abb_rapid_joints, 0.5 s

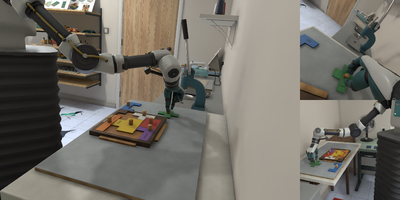R joints 35 26 61 49 -75 -51, 569 -383 890, -1 0 -100, 79 61 -1, 19, tips 15 30 125, 24 64 126, 6 64 125, -10 41 66, -22 39 60. Torso joints 431. Base. Camera 11 -1118 1204, 50 81 -30, 86 -50 8
MoveAbsJ [35.4,25.8,61.4,49.1,-75.1,-51.2], vmax, fine, tool0;
g_MoveTo 19.3;
Set_thumb [15.2,29.8,124.7];
Set_index [23.8,64.1,125.9];
Set_middle [5.9,64.2,125.3];
Set_ring [-9.9,40.6,65.7];
Set_little [-21.6,38.7,59.6];
Set_torso [430.7];
Set_base [0.0,0.0,0.0];

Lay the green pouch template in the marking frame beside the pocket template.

MoveAbsJ [35.4,25.5,59.2,49.6,-73.0,-53.0], vmax, fine, tool0;
g_MoveTo 0.0;
Set_thumb [15.2,34.9,123.8];
Set_index [23.9,57.9,125.0];
Set_middle [5.9,55.4,125.3];
Set_ring [-9.9,40.5,65.3];
Set_little [-21.4,38.6,59.7];
Set_base [0.2,-0.1,0.0];
